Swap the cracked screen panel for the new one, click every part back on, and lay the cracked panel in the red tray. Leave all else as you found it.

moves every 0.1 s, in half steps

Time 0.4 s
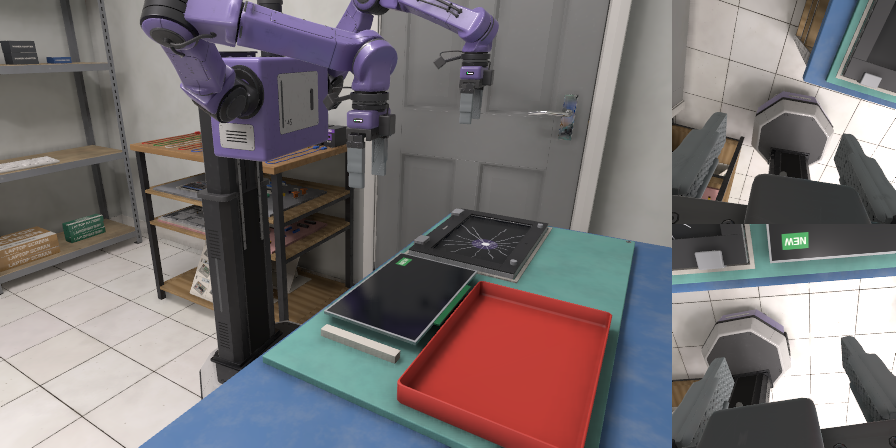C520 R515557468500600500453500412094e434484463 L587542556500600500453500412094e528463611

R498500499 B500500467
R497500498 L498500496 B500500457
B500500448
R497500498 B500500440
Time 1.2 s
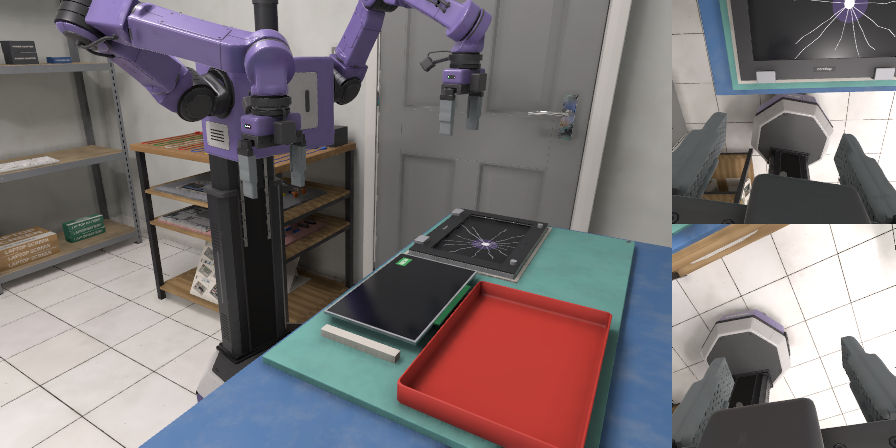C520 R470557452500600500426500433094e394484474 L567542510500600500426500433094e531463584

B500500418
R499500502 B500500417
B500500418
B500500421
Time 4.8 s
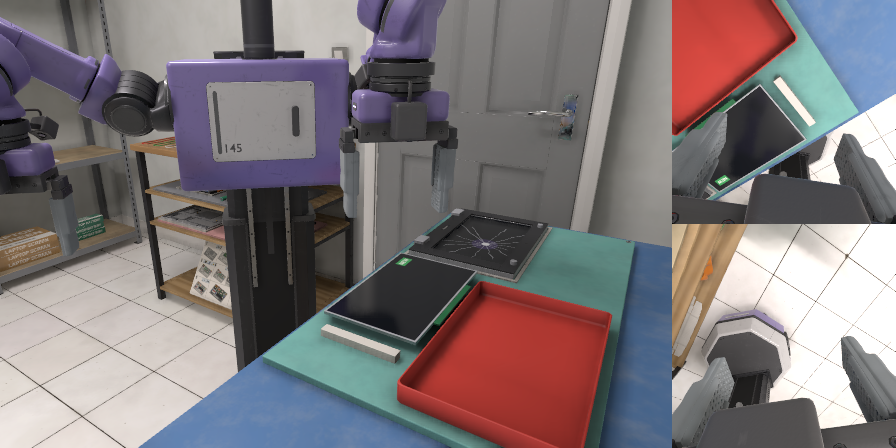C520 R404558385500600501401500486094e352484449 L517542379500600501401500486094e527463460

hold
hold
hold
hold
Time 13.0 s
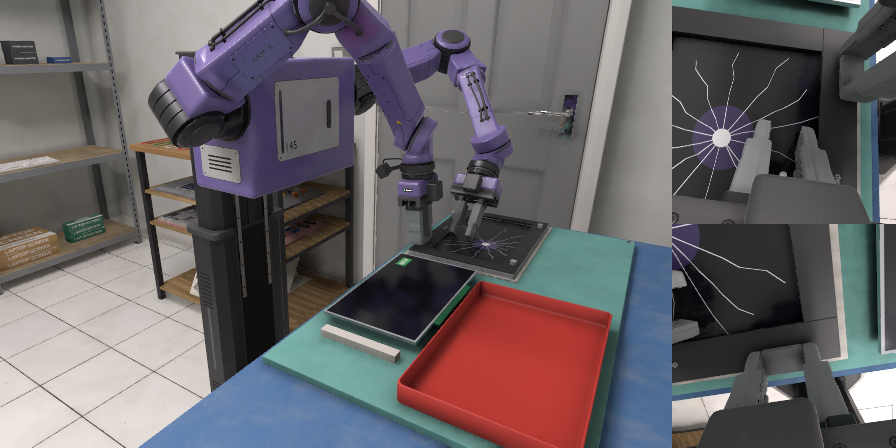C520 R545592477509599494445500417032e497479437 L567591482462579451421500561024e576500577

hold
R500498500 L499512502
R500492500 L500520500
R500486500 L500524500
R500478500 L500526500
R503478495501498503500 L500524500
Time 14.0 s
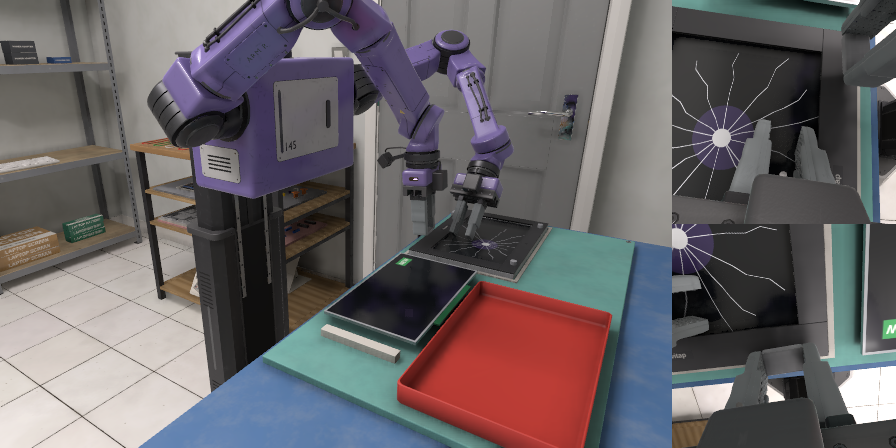C520 R546585474506600495452499412032e495478432 L567591482462578450421500561024e576500577

R530500448499460516500
R530502448498458513500
R529500445498460513500
R529500445497460515500
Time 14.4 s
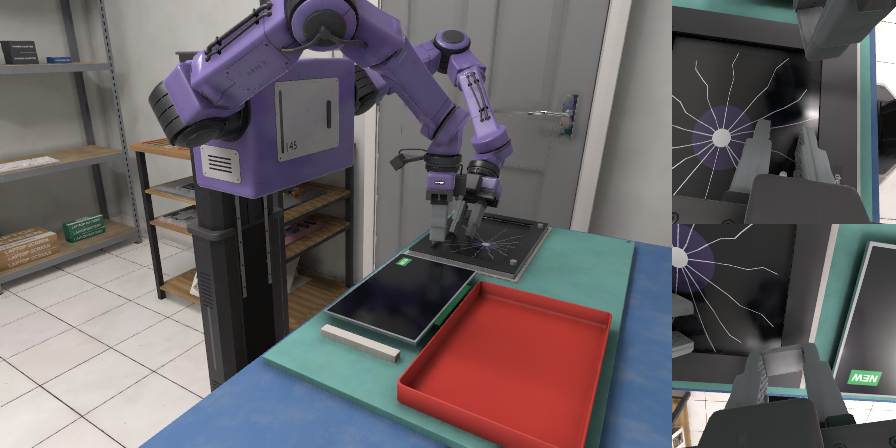C520 R551585465499600495475495403032e497485423 L567591482462579451421500561024e576500577

R529500445499460516500
R529502445499458516500
R529502445499460516500e510542478
R529500445497460515500
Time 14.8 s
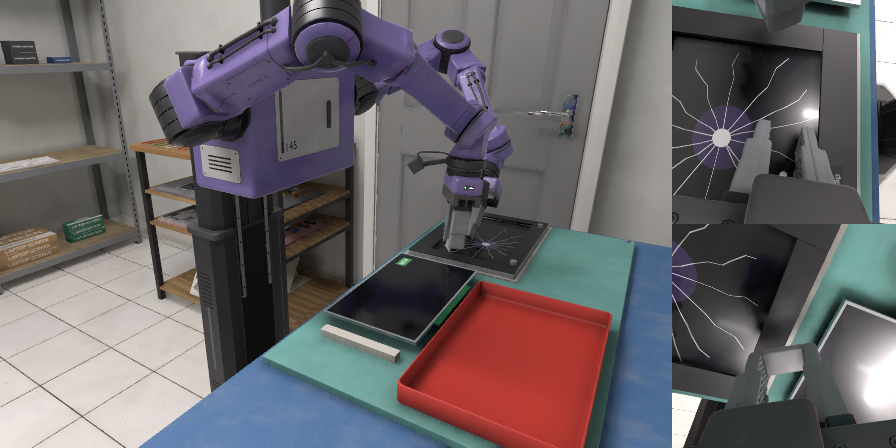C520 R556585455491599493501493400032e499492419 L567591482462579451421500561024e576500577

R529500445498460513500
R529500445498458513500
R530500443498458513500
R530500443497458515500
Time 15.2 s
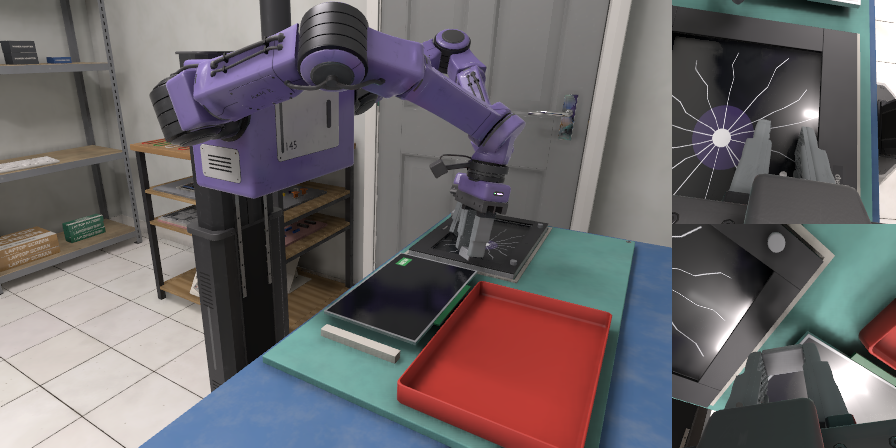C520 R562585445484598489526494404032e501499418 L567591482462579451421500561024e576500577

R532500444499460516500
R531500446499460516500e516542508
R529500445497460515500
R529502445498460513500
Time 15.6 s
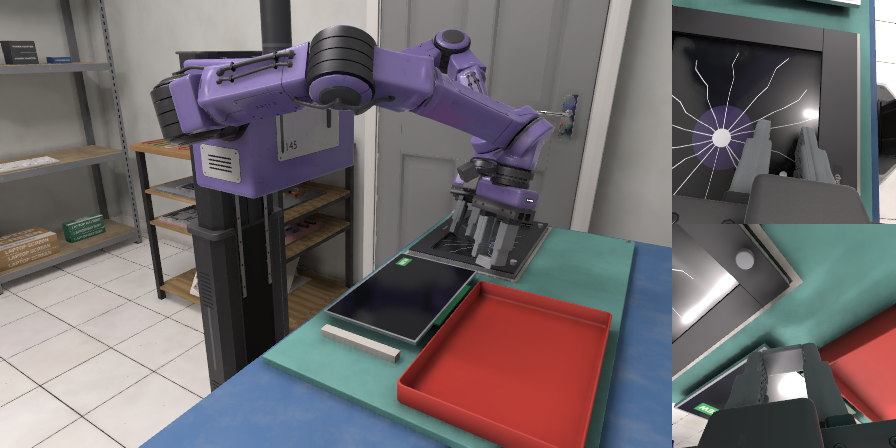C520 R567585436478596484550497413032e504506419 L567591482462579451421500561024e576500577

R529506449498462513500
R525520462498470511500
R519540479498482506500
R512550493
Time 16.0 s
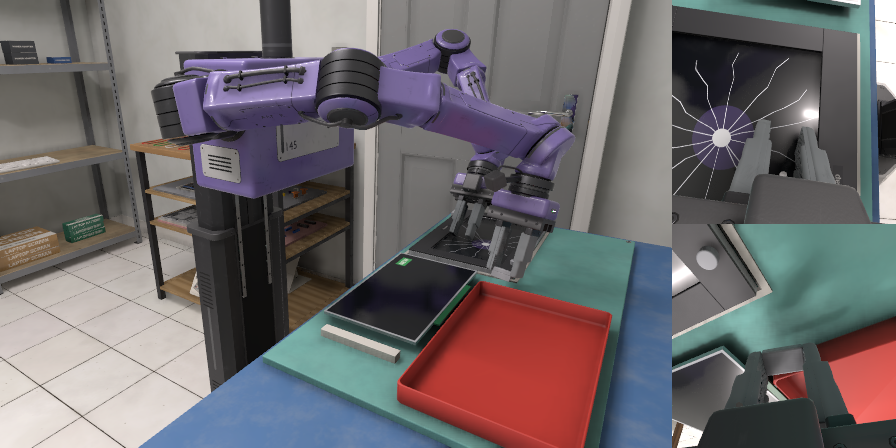C520 R571588428475594479565500424032e506513423 L567591482462579451421500561024e576500577

R509546504
R507530504
hold
hold
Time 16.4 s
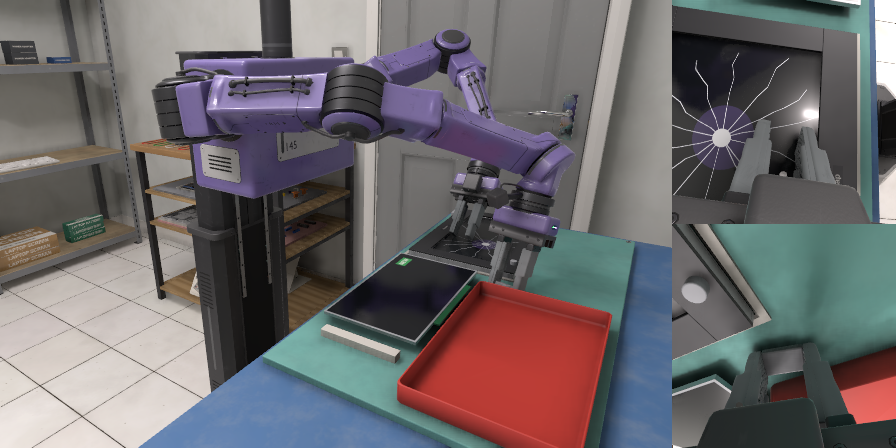C520 R572594429475594478566500425032e508517425 L567591482462579451421500561024e576500577

hold
R503502499500500500510
hold
hold
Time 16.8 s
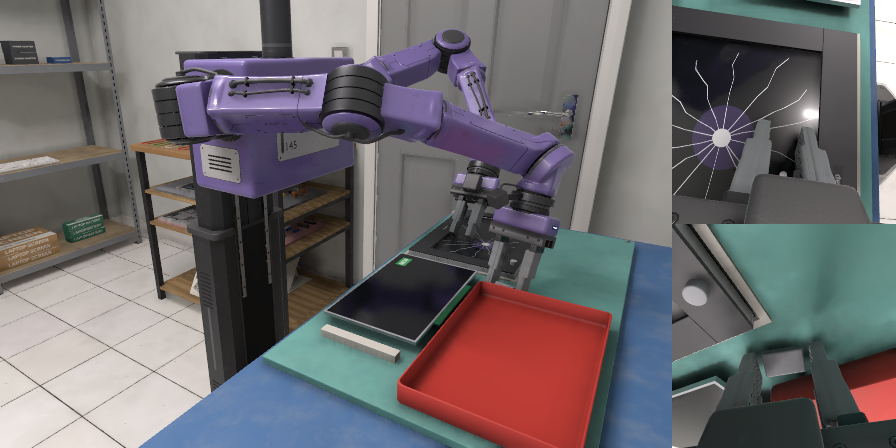C520 R573594429475594478566500425042e508517425 L567591482462579451421500561024e576500577

hold
R500496500 L500504500
R500476500 L501492498502498501500
R502456504501500498500e492474490 L505482496502496501500
R512452522507502490500e494474487 L512480489501490498500
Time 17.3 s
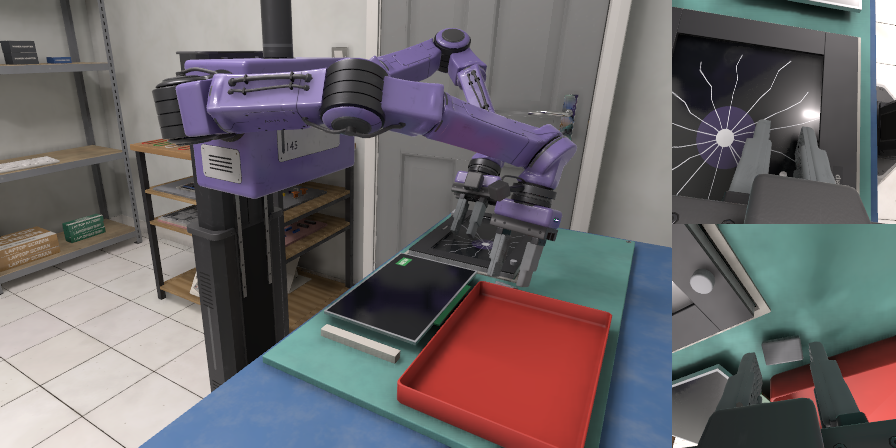C520 R573590429476595479566500425042e507515425 L567590482463579451420499560024e576499577

R522462546514506483500 L517486485501486498500
R534480568522508474500 L522494481501482498500
R542496578525510469500 L524498478500480500500
R542510578525510469500 L526500479500480500500
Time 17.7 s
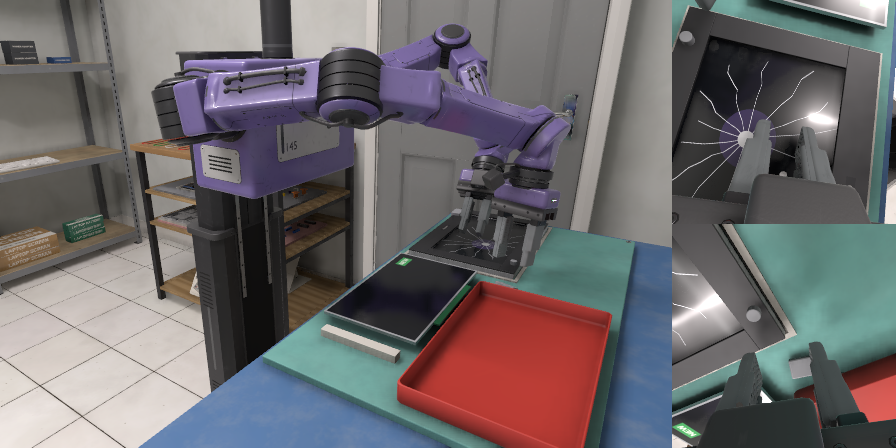C520 R579586441490599491562499422042e506511423 L571589478469579447414500551024e576497575

R537518570522510474500 L523500479500480500500
R524526547515506481500 L523500479500480500500
R511532524 L523500479501480498500
R503526507 L524502478501480498500
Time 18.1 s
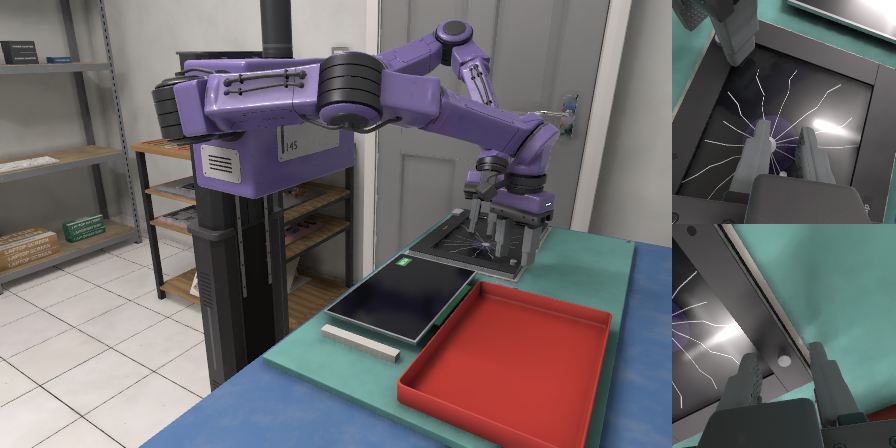C520 R583591449500600500559500420042e506512423 L575589475476579444408500540024e576495571

L524500478501480498500
L525500480500480500500
L524500482500482500500
L521504483500484500500
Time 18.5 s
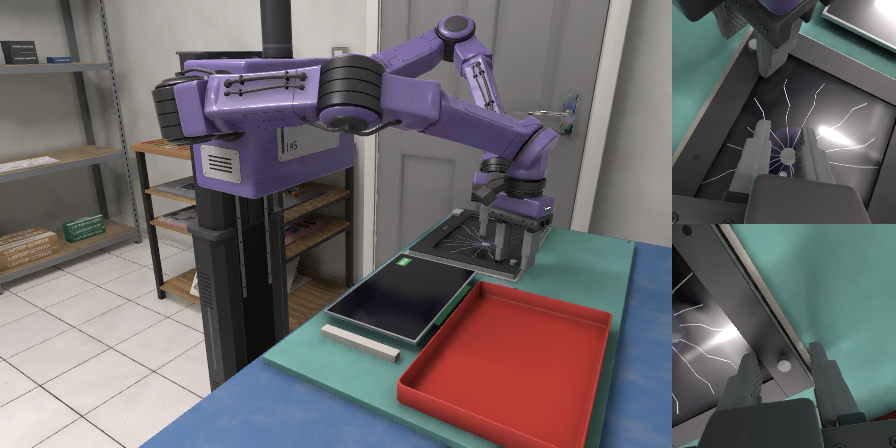C520 R583592449500600500559500420042e506513423 L580589471482580442404500529024e577492567

L518510483500486500500
L512516489500490500500
L506522494
hold
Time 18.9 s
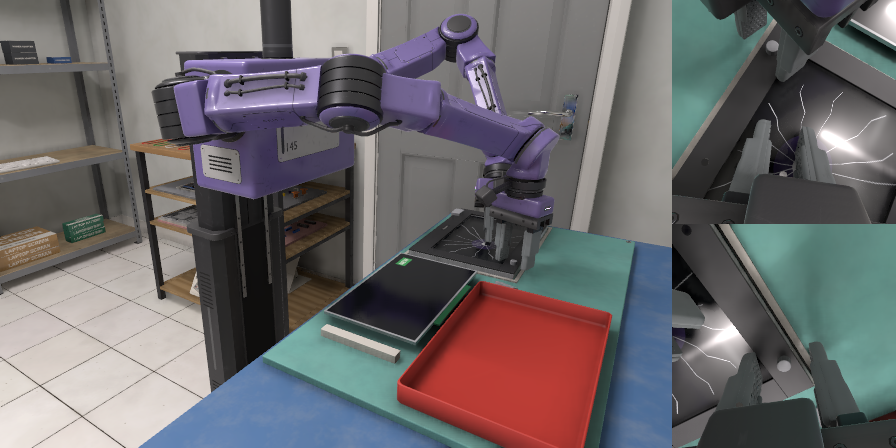C520 R583592449500600500559500420042e506513423 L582591469485580441403500524024e578492564

R500500500 L499510502
hold
hold
hold
R500500500500500500460
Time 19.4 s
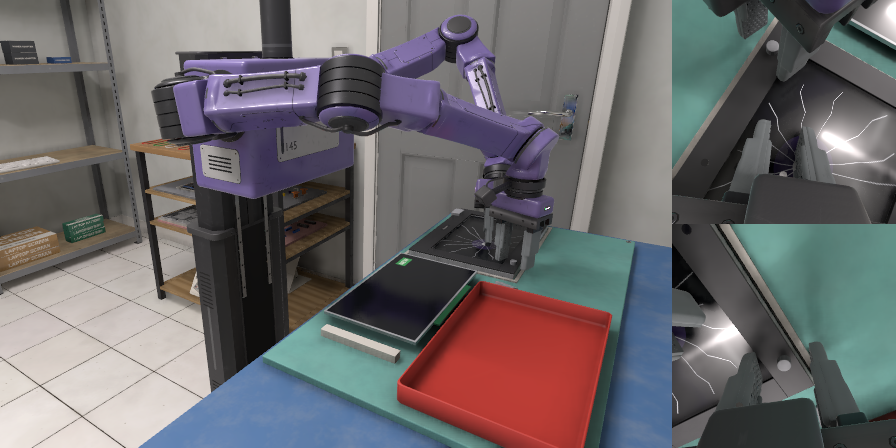C520 R583592449501600500559500420042e506513423 L582591469486579441403500524024e578493564

R500500500500500500460
R501500498500500500460
hold
L499508502
R503496499e499506497 L499516502
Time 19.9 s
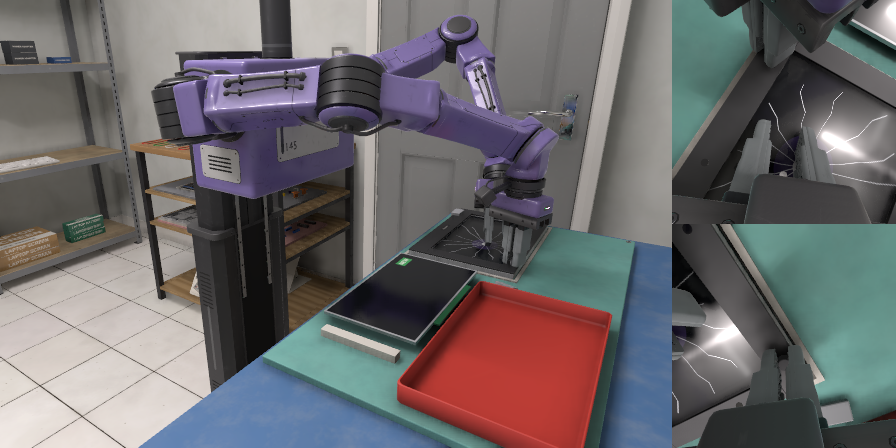C520 R583592449501600500559500420009e506513422 L582591469486579441403500524024e578493564

R503492499 L499524502
R503484499 L499526502
R501478498
R502478487 L499522502504500501500
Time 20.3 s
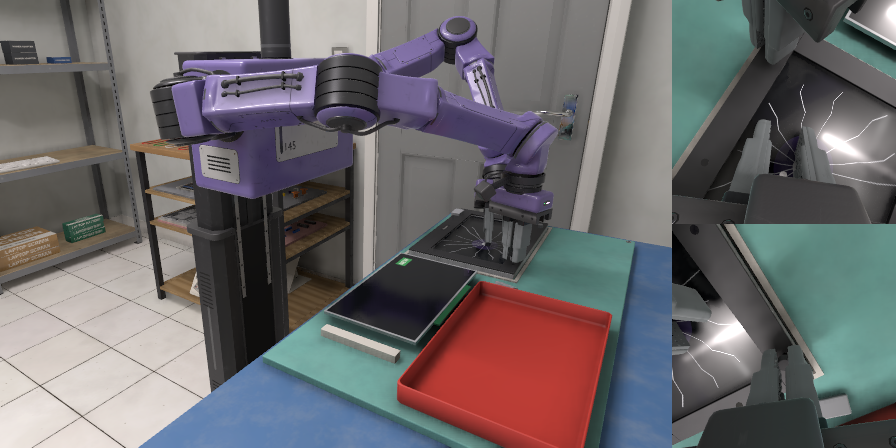C520 R582589449501600500559499420009e506513422 L582591469486579440403501524024e578494564

R504478469501500503500 L499518502
R505486438 L499514502
R505498412 L499508502
R504506392 L499506502
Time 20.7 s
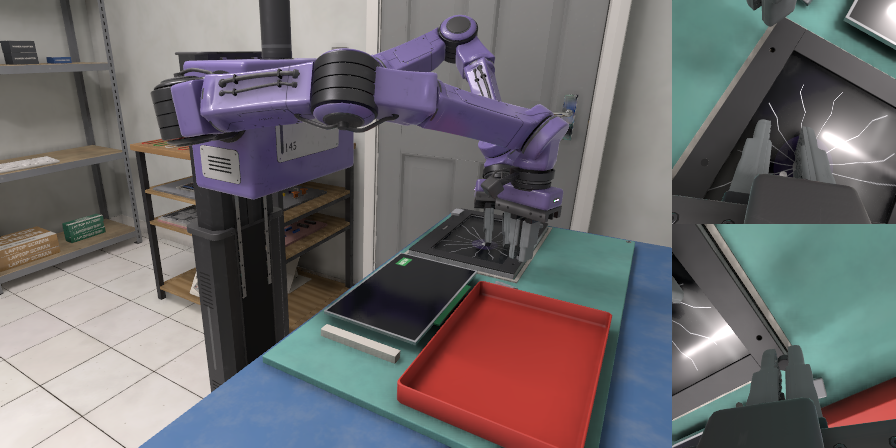C520 R583586440500600500559500420009e504512419 L582591469486579441403500524024e578493564

R502512391
R501522412
R501534441e494530484
R501538469
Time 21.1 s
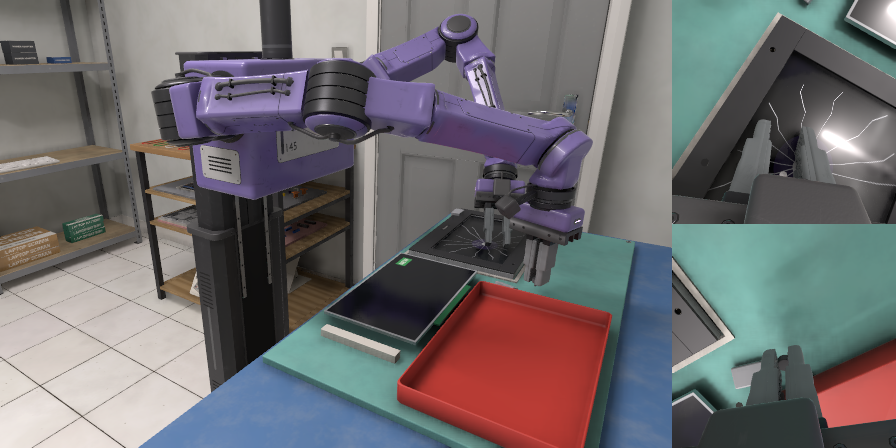C520 R583590424500600500559500420009e502515414 L582591469486580441403500524024e578492563

R502532487
hold
R500510500
hold
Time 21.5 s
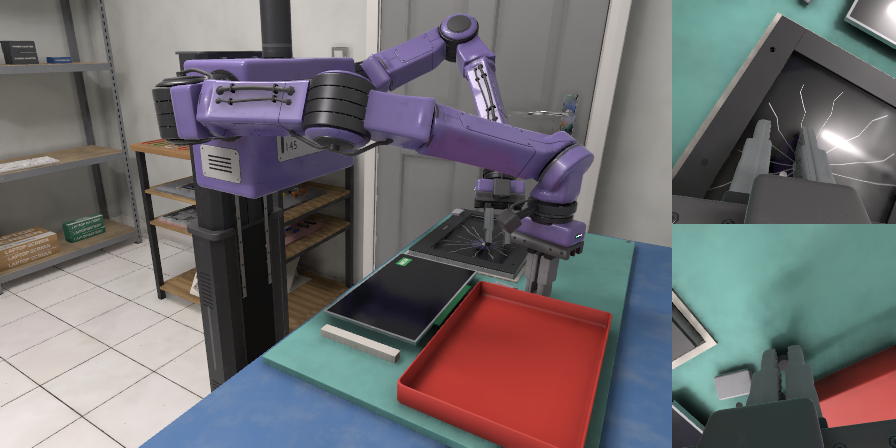C520 R583594422500600500559500420009e502518414 L582591469486580441403500524024e578492563

hold
R502502501500500500515 L499506502502500501522
hold
hold
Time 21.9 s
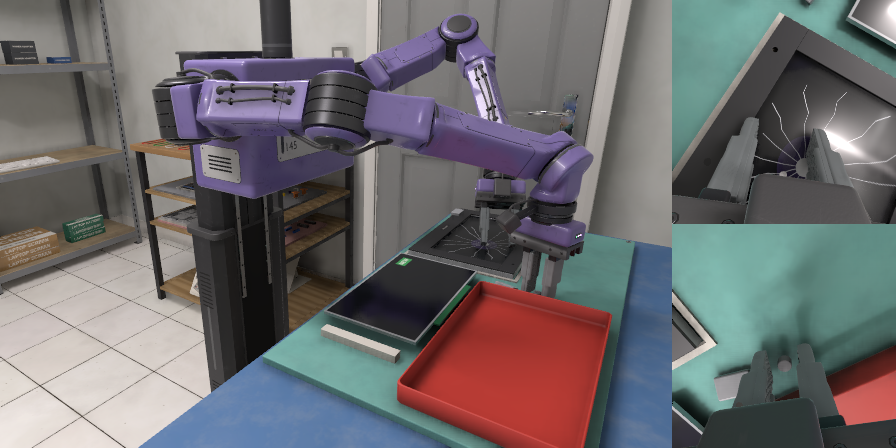C520 R583594422500600500559500420024e502518414 L582591469486580441403500523046e578492563

hold
R497496501 L496502502
R499476502 L496484502
R500456507503500499500 L495464504502498501500
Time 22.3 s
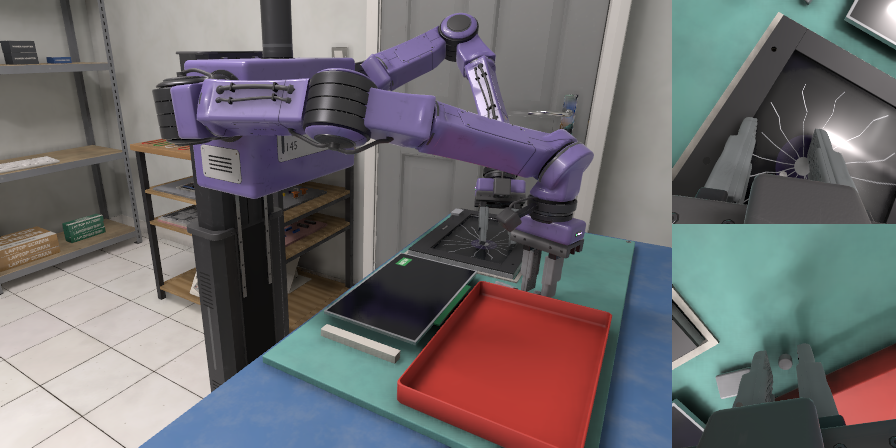C520 R583592422500600500559500420024e502517413 L582590469486580442403500523046e577492563

R497452537507496493500 L497456515506490502500
R494462570513492487500 L495466530514480504500
R492480588515490484500e480480475 L494484542519472508500
R494492585517490485500 L494496549521466509500
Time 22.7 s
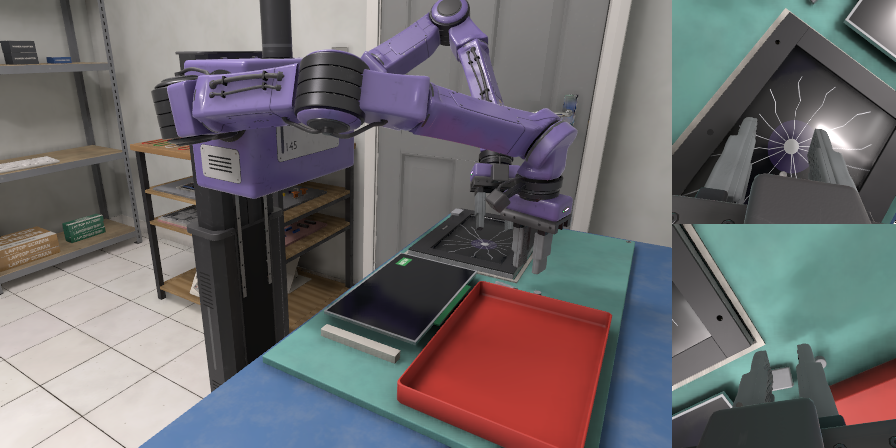C520 R582586434507599507563501422024e500512410 L581585475490584447401495511046e572482563

R496498579517492485500 L496502553523466508500
R495500576516492487500 L495504554523464508500
R494498578514492486500 L494504556525464509500
R494500575514490486500 L492504555523464508500
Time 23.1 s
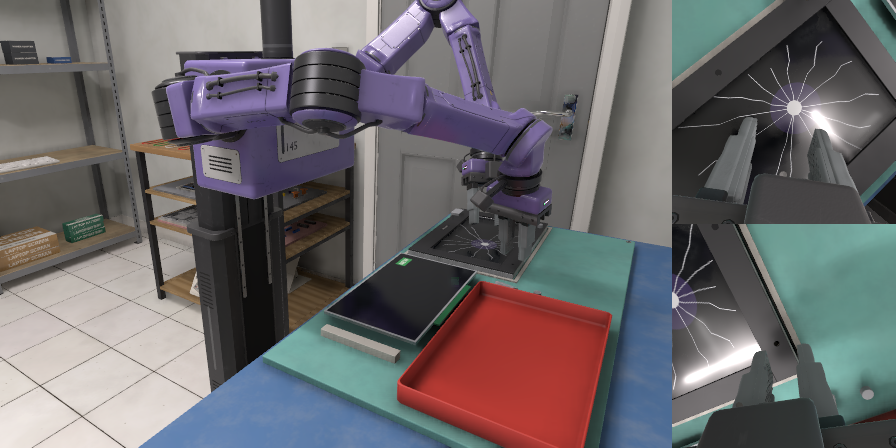C520 R582586447515597517567502426024e498511408 L580585484496590457401490488046e565472558

R495500576515490484500e495510489 L492504555523464508500
R495500576514492486500e494510491 L492504555523466508500
R494498578514492486500 L492502555525466509500
R493498577514492486500 L492502555525464509500
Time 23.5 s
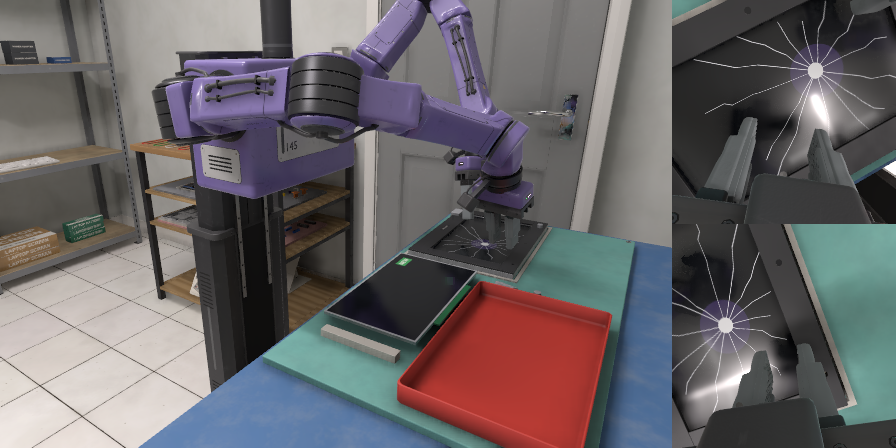C520 R581586461523594526571503430024e497512407 L579586494499595470407488465046e558464552

R494498578516490487500 L492502555523464508500
R494498575516490487500 L490504556523464508500
R495498576516490487500 L491504554522466510500
R494498575515492484500e505514503 L490502556522464510500
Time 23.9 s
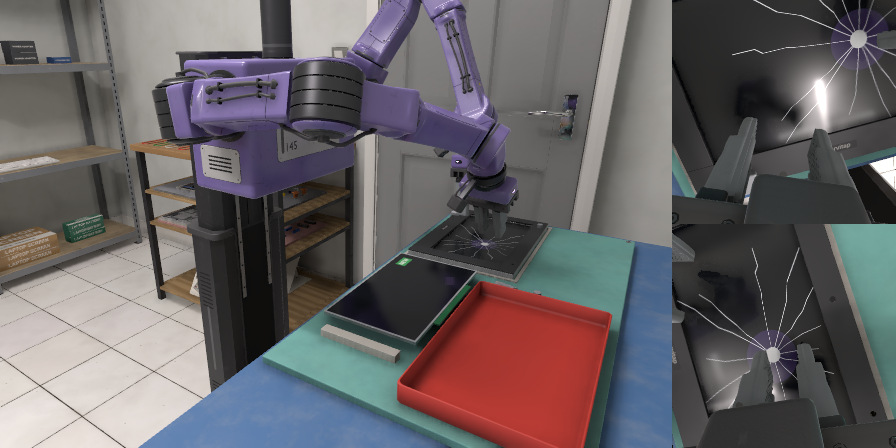C520 R580585474528589536575503434024e498513408 L577586504499599483418490444046e551460546

R494498578515492484500e505520503 L490502556522464510500
R493498577514492486500 L490502556525464509500
R493498577514492486500 L490502556525466509500
R495498573514492486500 L491502554523466508500
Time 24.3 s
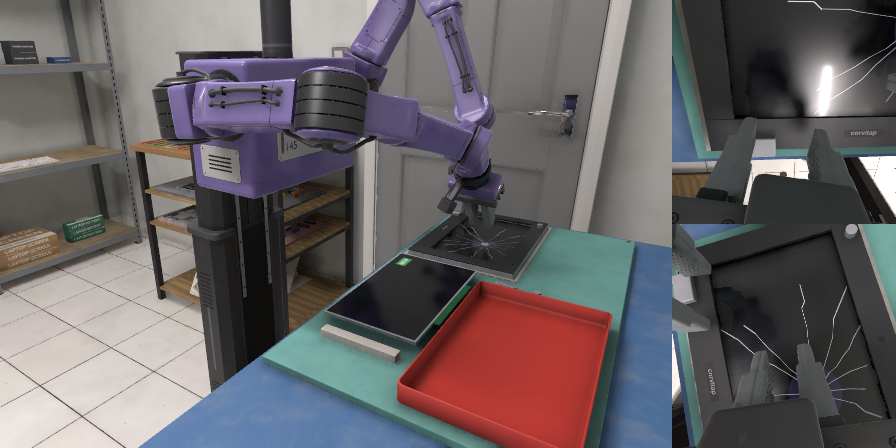C520 R579585488534582545578501438024e499516409 L575587514495600497432495426046e547458540

R494512570514492486500 L491506549522468507500
R494528563512492489500 L491512542517472507500
R496538543508494491500 L494522527511482505500
R498538521e507530507 L497528512
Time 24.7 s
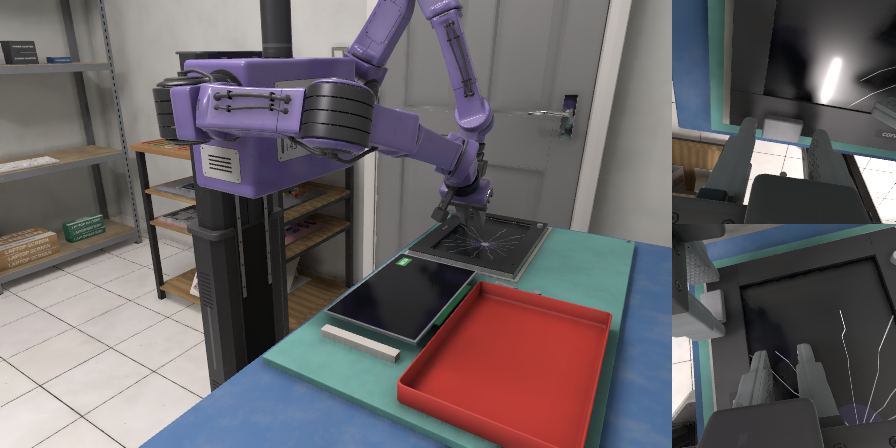C520 R578590498537577552581500442024e502520412 L574589520491599505445500417046e546458535

R499526504501500498500e503520502 L501524503
L500512500
hold
hold
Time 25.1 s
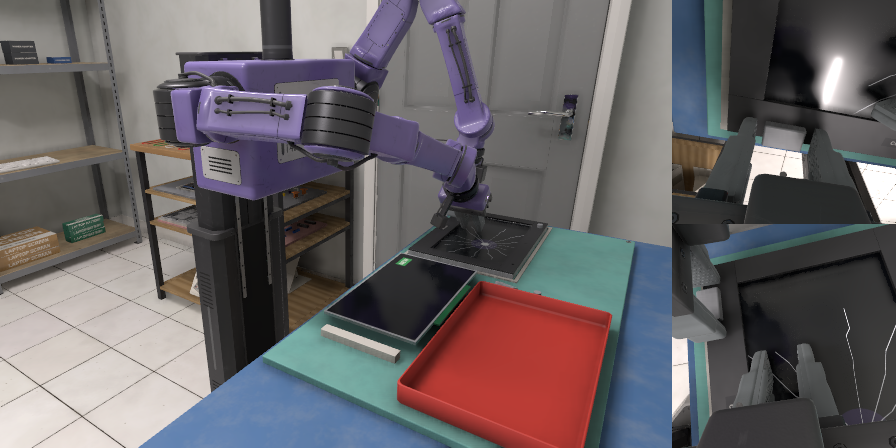C520 R578591498538576552581500441024e502522412 L574591520491599506445500417046e548461534

hold
L501500498500500500460
L500500500500500500460
L500500500500500500467
hold
R498508499
R498514499 L500496500
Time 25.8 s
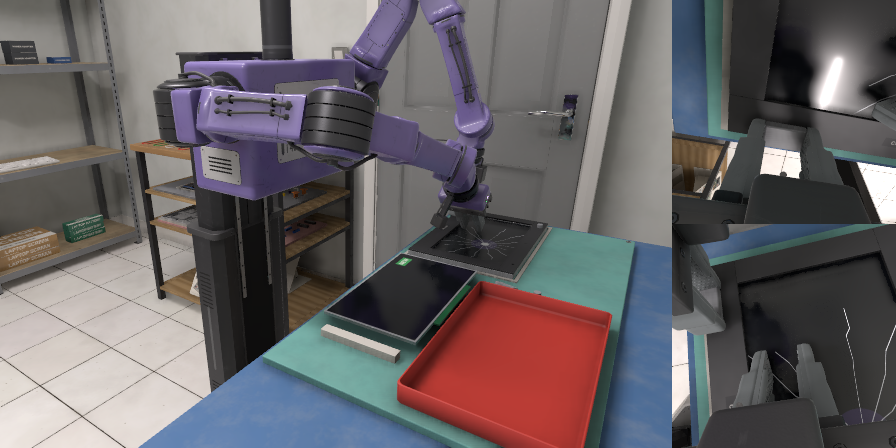C520 R578591498538576553581500441024e502522412 L574591520491599506445500417032e548460534

R498522499 L501490498e499492504
R498524499 L501484498e492488509
L501474498500502500500e485486512
R498522499 L508472498500506500500e481488514
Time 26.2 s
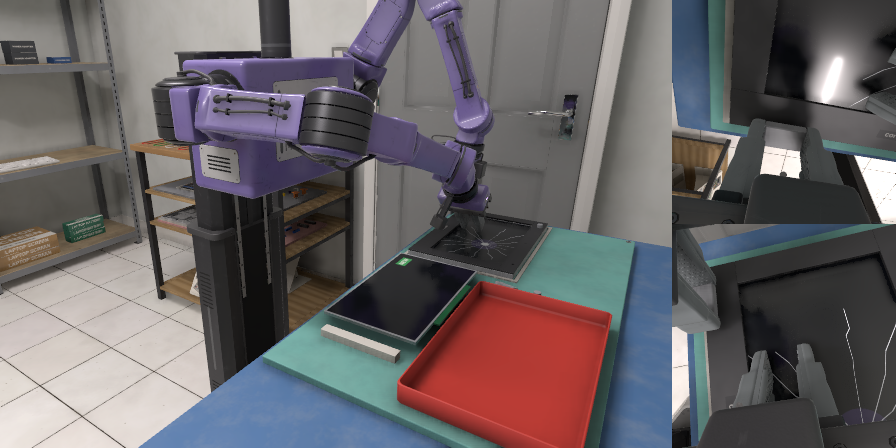C520 R578591498539575553581500441024e502522412 L574588520492599506444500417032e547459535

R498518499 L521474494502514501500e487492513
R498512499 L538482489502524501500
R498508499 L552490484502536501500
R498506499 L560498482500542500500
